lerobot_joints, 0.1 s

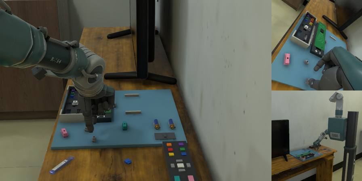R joints 70 72 -105 114 92 -26 -35, 408 -177 57, 2 4 -100, 41 91 4, 10, tips 15 29 125, 15 64 125, 7 44 74, -10 40 66, -22 39 59. Torso joints 626. Base. Camera 253 -1047 516, 27 88 -39, 95 -30 -1
{"j1.pos": 69.7, "j2.pos": 71.7, "j3.pos": -104.6, "j4.pos": 114.3, "j5.pos": 92.1, "j6.pos": -26.5, "j7.pos": -34.7, "grip.pos": 10, "thumb_x.pos": 15.1, "thumb_y.pos": 28.9, "thumb_z.pos": 124.8, "index_x.pos": 15.4, "index_y.pos": 64.0, "index_z.pos": 125.4, "middle_x.pos": 6.6, "middle_y.pos": 43.5, "middle_z.pos": 73.8, "ring_x.pos": -9.8, "ring_y.pos": 40.1, "ring_z.pos": 65.8, "little_x.pos": -21.6, "little_y.pos": 39.2, "little_z.pos": 59.4, "t1.pos": 626.2, "forward.pos": 0.0, "left.pos": 0.0, "turn_left.pos": 0.0}

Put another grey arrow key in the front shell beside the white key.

{"j1.pos": 67.9, "j2.pos": 71.7, "j3.pos": -101.9, "j4.pos": 110.2, "j5.pos": 107.3, "j6.pos": -30.9, "j7.pos": -55.1, "grip.pos": 10, "thumb_x.pos": 15.3, "thumb_y.pos": 28.8, "thumb_z.pos": 124.8, "index_x.pos": 15.3, "index_y.pos": 64.4, "index_z.pos": 125.4, "middle_x.pos": 6.6, "middle_y.pos": 43.7, "middle_z.pos": 73.1, "ring_x.pos": -9.9, "ring_y.pos": 40.1, "ring_z.pos": 65.3, "little_x.pos": -21.1, "little_y.pos": 39.2, "little_z.pos": 58.9, "t1.pos": 626.1, "forward.pos": -0.1, "left.pos": 0.1, "turn_left.pos": 0.0}
